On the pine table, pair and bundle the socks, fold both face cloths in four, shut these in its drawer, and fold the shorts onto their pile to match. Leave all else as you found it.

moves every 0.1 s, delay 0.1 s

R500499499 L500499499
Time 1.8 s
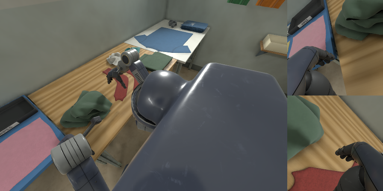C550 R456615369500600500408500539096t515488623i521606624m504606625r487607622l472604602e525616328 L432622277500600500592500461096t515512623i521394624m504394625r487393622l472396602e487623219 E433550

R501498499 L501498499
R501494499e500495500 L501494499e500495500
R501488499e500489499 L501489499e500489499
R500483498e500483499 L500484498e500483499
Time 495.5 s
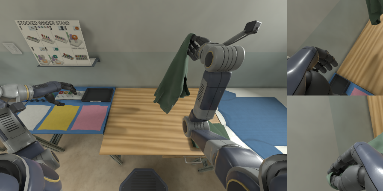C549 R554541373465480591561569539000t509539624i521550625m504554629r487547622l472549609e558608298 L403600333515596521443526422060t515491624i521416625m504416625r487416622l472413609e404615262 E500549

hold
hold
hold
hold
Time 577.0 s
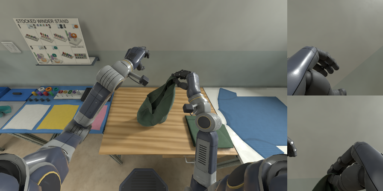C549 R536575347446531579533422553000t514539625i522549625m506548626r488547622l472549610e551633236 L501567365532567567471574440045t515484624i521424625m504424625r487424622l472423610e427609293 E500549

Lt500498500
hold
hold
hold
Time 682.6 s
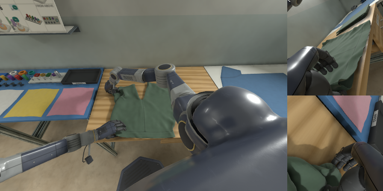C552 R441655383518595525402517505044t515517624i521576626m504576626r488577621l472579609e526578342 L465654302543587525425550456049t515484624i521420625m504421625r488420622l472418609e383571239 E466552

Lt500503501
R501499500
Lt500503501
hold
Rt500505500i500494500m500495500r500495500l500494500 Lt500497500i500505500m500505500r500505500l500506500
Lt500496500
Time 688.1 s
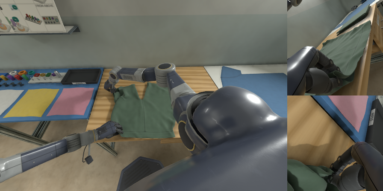C552 R440653383517596523402516509000t515539625i522551626m507549626r488547622l473549609e525577342 L465653302543587525425550456000t515460626i523447626m505449627r488453621l472451609e382571239 E466552

R493486504499508504500 L498492499
R492487504499509503500 L498492499
R491487504498509504500 L498493499
R491487505498510504500t505537481e491493500 L498493498
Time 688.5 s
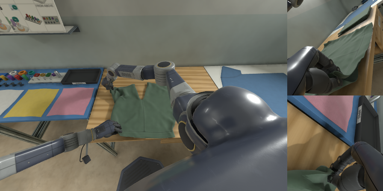C552 R436647385515597519403511521000t515539625i522551626m507549626r488547622l473549609e524575342 L464649302543587525425550456000t515460626i523447626m505449627r488453621l472451609e381567238 E466552

R491488506498511504500e488492500 L499493498
R491489507498510504500 L499494499
R492490507498509504500 L498495498
R494493505499507503500 L499495498
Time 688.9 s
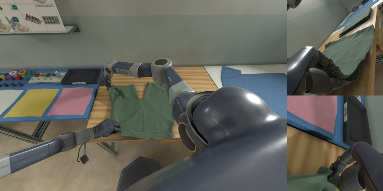C552 R432642388511599513407506536000t515538625i522551626m507549626r488547622l473549609e520572342 L463647302543587525425550456000t515460626i523447626m505449627r488453621l472451609e381565238 E466552

R496495503499505502500
R498497501 L500498499
R500499500500501501500 L500499499
hold
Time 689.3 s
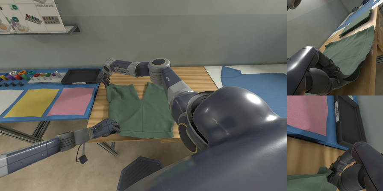C552 R429640389509599510410504543000t515538625i522551626m507549626r488547622l473549609e518571342 L463645301543587525425550456000t515460626i523447626m505449627r488453621l472451609e381564237 E466552

hold
R501499498
hold
hold
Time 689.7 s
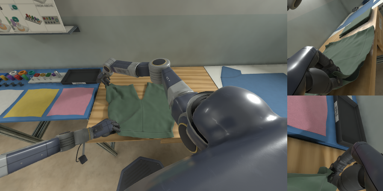C552 R429640389508599510410503543000t515538625i522551626m507549626r488547622l473549609e518571342 L463645301543587525425550456000t515460626i523447626m505449627r488453621l472451609e381564237 E466552

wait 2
Le499505496
Le497513488
Le497517485
Le499519486
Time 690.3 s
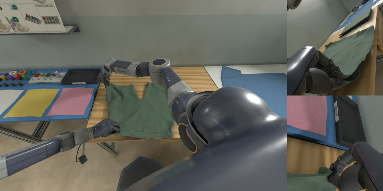C552 R429640389508599510410503543000t515538625i522551626m507549626r488547622l473549609e518571342 L463645301543587525425550456000t515460626i523447626m505449627r488453621l472451609e380568233 E466552

Le499518485
Le500516487
Le501517487
L501499499e502519486
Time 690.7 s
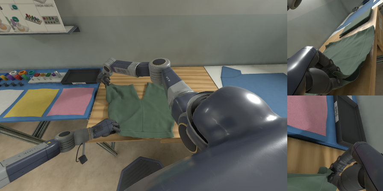C552 R429640389508599510410503543000t515538625i522551626m507549626r488547622l473549609e518571342 L463645301543587525425550456000t515460626i523447626m505449627r488453621l472451609e379574228 E466552

Le503520486
Le504519487
Le506521487
Le508523486
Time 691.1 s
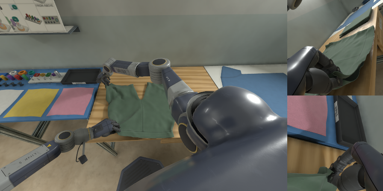C552 R429640389508599510410503543000t515538625i522551626m507549626r488547622l473549609e518571342 L463645301543587525425550456000t515460626i523447626m505449627r488453621l472451609e381585219 E466552

Le510524486
Le511524487
R502495499 L501498499500501500500
R504490500 L503495499500502501500e501502502
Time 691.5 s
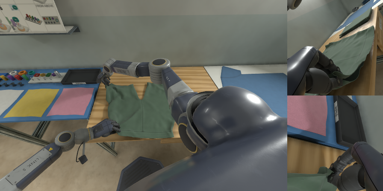C552 R429640389508599510410503543000t515538625i522551626m507549626r488547622l473549609e518571342 L463645301543587525425550456000t515460626i523447626m505449627r488453621l472451609e385593214 E466552

R507484501 L505492499499502502500e497494507
R509479501501500501500 L507490499499502502500e495489511
R511475502 L508488499499503502500
R513475501500500501500 L508487499499503502500
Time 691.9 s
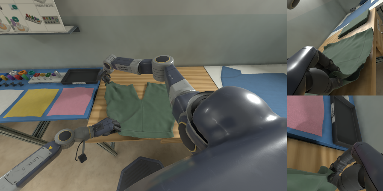C552 R432633390508599511410502543000t515538625i522551626m507549626r488547622l473549609e524567344 L465642301542588523423548458000t515460626i523447626m505449627r488453621l472451609e383589218 E466552

R513476501500500501500 L508488500499503502500
R513477501500500501500e515487502 L509489499499503502500
R515477501501500501500 L509489499499503502500
R516478501501500502500 L509489499499503503500
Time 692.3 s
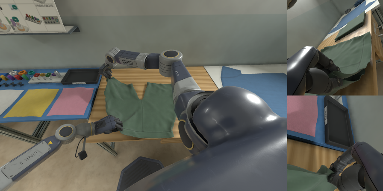C552 R437624391506599512410501543000t515538625i522551626m507549626r488547622l473549609e530563345 L468637301540589519420545461000t515460626i523447626m505449627r488453621l472451609e381584223 E466552

R516479501 L510489499499503503500
R517478501500500502500 L510490499499503503500
R519478501501500502500 L510490499499503503500
R520479501501500502500 L511490499499503504500
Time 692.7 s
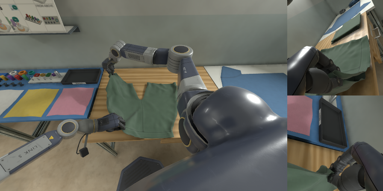C552 R444614392503599513410497543000t515538625i522551626m507549626r488547622l473549609e538559345 L472633301537592516416540464000t515460626i523447626m505449627r488453621l472451609e381577230 E466552

R521480501501500502500e520491498 L511491499499503504500e500488512
R521480501501500502500e520490497 L511491499499503503500e504483518
R521481500501500502500 L512491499498503503500e505479521
R522483500501500502500 L512492499499503504500e506482519
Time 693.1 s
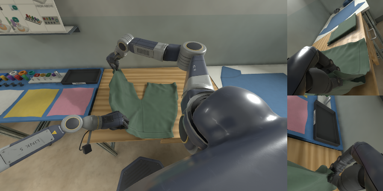C552 R453605393500599515410494543000t515538625i522551626m507549626r488547622l473549609e549555345 L476629301533594513412535467000t515460626i523447626m505449627r488453621l472451609e381569238 E466552

R523485501501500502500 L512492499499503504500
R523487500501500502500 L512493498499503504500
R523489500501500502500 L512494499499504504500
R523491500501500502500 L513495499499504504500
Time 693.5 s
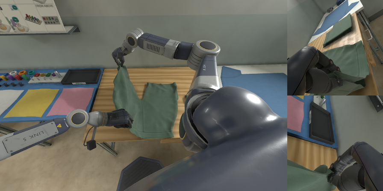C552 R463599394497599517410490543000t515538625i522551626m507549626r488547622l473549609e559553342 L481626301527596509409529470000t515460626i523447626m505449627r488453621l472451609e385560247 E466552

R523492500501500503500 L513495499499504504500
R524493500501500503500e521503491 L513495499499504504500
R525493499501500502500 L514495499499504505500
R525493499501500502500 L514495498499504505500
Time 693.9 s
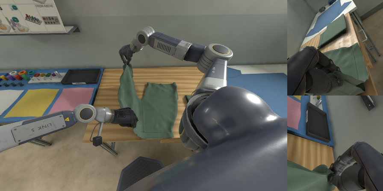C552 R475596395492598519411485543000t515538625i522551626m507549626r488547622l473549609e571556337 L488624301521598505405521476000t515460626i523447626m505449627r488453621l472451609e392551257 E466552

R526494500501500503500 L514495498499504505500
R526494499501500503500 L514496499500504505500
R527495499501500502500e518505488 L515496499500504504500
R527495499501500502500e519505486 L515496499499504504500
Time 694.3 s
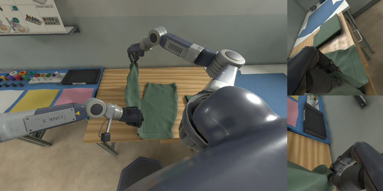C552 R485594395489597520412481543000t515538625i522551626m507549626r488547622l473549609e578559333 L493623301514599503403514482000t515460626i523447626m505449627r488453621l472451609e397546263 E466552

R527496500501500503500e516509487 L515497498499504505500
R525497500501500503500e516510486 L514497498499504504500
R520498499501500502500 L511498498499503503500
R513499499 L507499499500502502500
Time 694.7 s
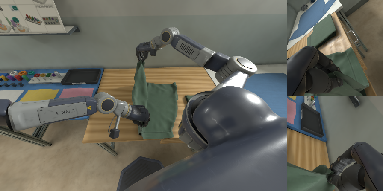C552 R496592396485596522413476542000t515538625i522551626m507549626r488547622l473549609e586561326 L499621301507600501401507488000t515460626i523447626m505449627r488453621l472451609e405542269 E466552

R505498499 L503499499
R501499498
R500499498
hold
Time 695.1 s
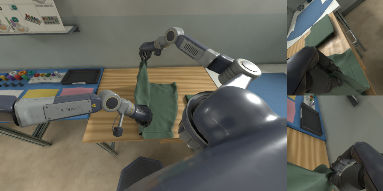C552 R500591396484596522413476542000t515538625i522551626m507549626r488547622l473549609e588562324 L501621301506600501401506489000t515460626i523447626m505449627r488453621l472451609e408540270 E466552

hold
hold
hold
R499498498 L499500497
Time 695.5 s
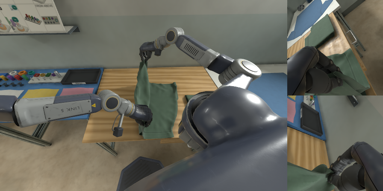C552 R500592396484596522413476542000t515538625i522551626m507549626r488547622l473549609e588562324 L501621301506600501401506489000t515460626i523447626m505449627r488453621l472451609e408540270 E466552

hold
hold
hold
hold
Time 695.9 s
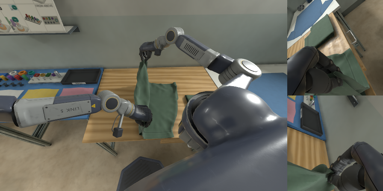C552 R500591396484596522413476542000t515538625i522551626m507549626r488547622l473549609e588562324 L501621301506600501401506489000t515460626i523447626m505449627r488453621l472451609e408540270 E466552

hold
hold
hold
hold
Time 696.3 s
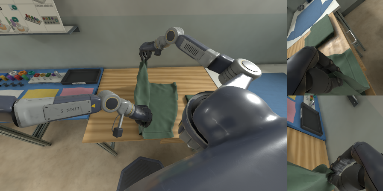C552 R500591396484596522413476542000t515538625i522551626m507549626r488547622l473549609e588562324 L501621301506600501401506489000t515460626i523447626m505449627r488453621l472451609e408540270 E466552

hold
hold
hold
hold
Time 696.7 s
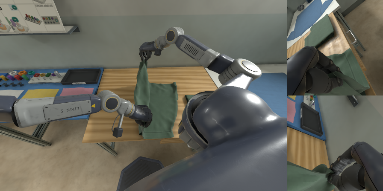C552 R500591396484596522413476542000t515538625i522551626m507549626r488547622l473549609e588562324 L501621301506600501401506489000t515460626i523447626m505449627r488453621l472451609e408540270 E466552

hold
hold
R497499498 L498499498 B500500499
R493499498501499500500 L496499498500499500500 B499499497
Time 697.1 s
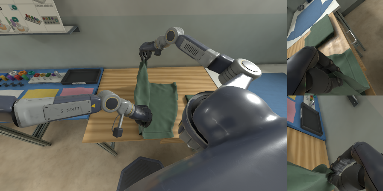C552 R500591396484596522413476542000t515538625i522551626m507549626r488547622l473549609e588562324 L501621301506600501401506489000t515460626i523447626m505449627r488453621l472451609e407540270 E466552

R489499497 L494499498500498500500 B499497494
R485499497500498501500 L491499497500498501500 B499496491
R482499497500497501500 L489499497500498501500 B498495489
R477499496500497500500 L486500497500497500500 B497494487
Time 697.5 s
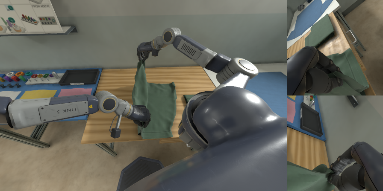C552 R495591395483596522412475540000t515538625i522551626m507549626r488547622l473549609e586562327 L498621301505600501401505487000t515460626i523447626m505449627r488453621l472451609e406539269 E466552

R473498495500497500500e483493514 L484500496500497500500 B497493484
R470498494500497500500 L482499495500497500500 B497492482
R468499494500497500500 L480499494500496500500 B496492481
R466499493500496500500 L479500494500496500500 B496491480
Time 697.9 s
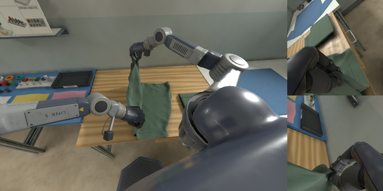C552 R484592394482596521410476536000t515538625i522551626m507549626r488547622l473549609e580561332 L491621299505600501402505483000t515460626i523447626m505449627r488453621l472451609e401538264 E466552

R465498491501495500500e476496514 L479500493500496500500e484502483 B496490479
R464498491501495500500e475495514 L479499493500495500500e484501482 B496490478
R463499491500496500500e474496513 L478499493500495500500 B495491477
R463499490500496501500e473497512 L478499492500496500500 B495491477
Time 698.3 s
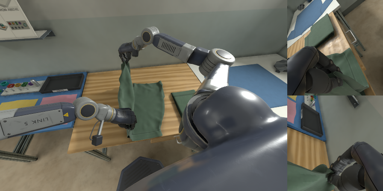C552 R468591391481596520408476530000t515538625i522551626m507549626r488547622l473549609e570559338 L482621297505600501403506476000t515460626i523447626m505449627r488453621l472451609e394537256 E466552

R465499489500496501500 L479499491500496500500 B496490478
R467498489501496500500 L480499492500496500500 B496490479
R468500490501496500500 L481500493499496501500 B496491480
R471499490500496500500 L483500493500496501500 B496492482
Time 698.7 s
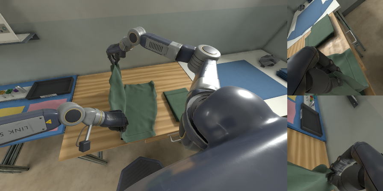C552 R452591387480596519406476524000t515538625i522551626m507549626r488547622l473549609e558557342 L473621294506600502405506469000t515460626i523447626m505449627r488453621l472451609e388536247 E466552

R474498489500497500500 L484500492500497500500 B497493484
R476498490500497500500e480497504 L486499493500498500500 B497494485
R480499492 L488499494500498500500 B498495487
R485499493500498501500 L491500495500498500500 B498496490
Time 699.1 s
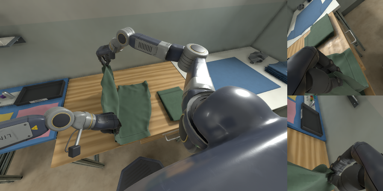C552 R440591383479596517405476519000t515538625i522551626m507549626r488547622l473549609e549557345 L465621292505600502407505465000t515460626i523447626m505449627r488453621l472451609e385536240 E466552

R489499495 L494500496500498500500 B499496493
R493499496501499500500 L496499497 B499498496
hold
R499499498
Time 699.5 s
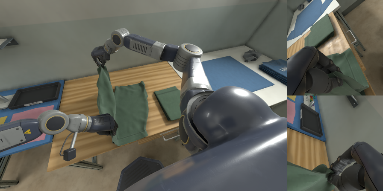C552 R435592381478596517404475516000t515538625i522551626m507549626r488547622l473549609e544557345 L462621290505600502408505462000t515460626i523447626m505449627r488453621l472451609e383536236 E466552

hold
hold
L501500499
hold
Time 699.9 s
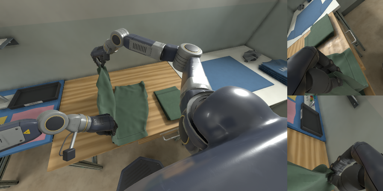C552 R435592381478596517404476516000t515538625i522551626m507549626r488547622l473549609e544557345 L462621290505600502408505462000t515460626i523447626m505449627r488453621l472451609e383536236 E466552

hold
hold
hold
E505501
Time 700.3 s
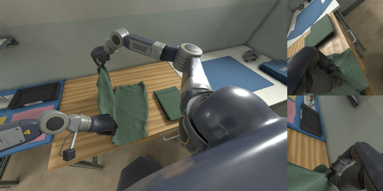C552 R435592381478596517404476516000t515538625i522551626m507549626r488547622l473549609e544557345 L462621290505600502408505462000t515460626i523447626m505449627r488453621l472451609e383536236 E466552

E526503
E556506
E582509
E588510
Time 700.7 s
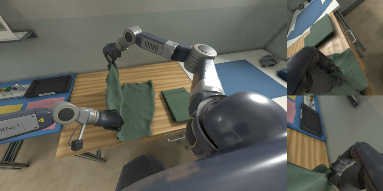C553 R457591389481596520408476530000t515538625i522551626m507549626r488547622l473549609e560557338 L471621295505600501403505476000t515460626i523447626m505449627r488453621l472451609e385535253 E474553

E573508
hold
hold
hold
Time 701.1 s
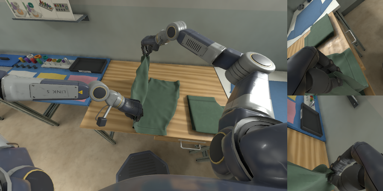C554 R505591396488596525421476556000t515538625i522551626m507549626r488547622l473549609e589557316 L491620302505600500400505506000t515460626i523447626m505449627r488453621l472451609e397535287 E491554

hold
hold
hold
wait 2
R504500498 L503500498500500501500
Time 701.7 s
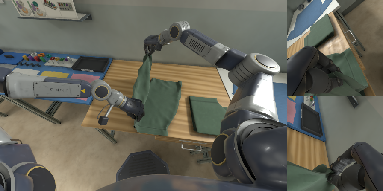C554 R506591396488596525421476556000t515538625i522551626m507549626r488547622l473549609e590557315 L492620302505600499400505506000t515460626i523447626m505449627r488453621l472451609e397535287 E491554

R509502497501500501500 L506500498500501502500
R516504496501500502500 L511501498501502504500
R521506496501500502500 L515502497501502505500
R524507496502500502500 L516502496501502505500
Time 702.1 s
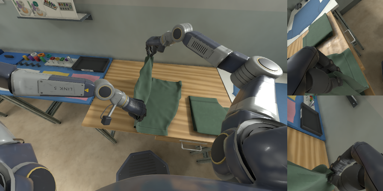C554 R510592395487596526421474556000t515538625i522551626m507549626r488547622l473549609e593559313 L494621301502600500400502508000t515460626i523447626m505449627r488453621l472451609e402532291 E491554

R524509496502500503500e515513487 L516502496501502505500
R523509496502500503500 L515503497501503506500
R522510495501501502500 L515503497501503506500
R522510495501501502500 L514504496501502505500e524500510
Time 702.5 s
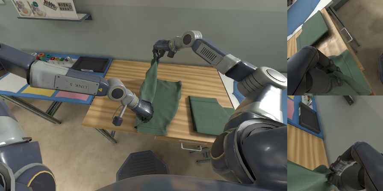C554 R521596394483594529422469555000t515538625i522551626m507549626r488547622l473549609e600565307 L501622301493600501401493511000t515459626i523447626m505449627r488453621l472451609e415526296 E491554

R522510496502500503500 L514504496501502505500e520505510
R521511496502500503500 L513504496501503506500e522504509
R521511495502500502500 L513505497501503506500e524501508
R520512495501500502500 L512505497501502505500e525499506
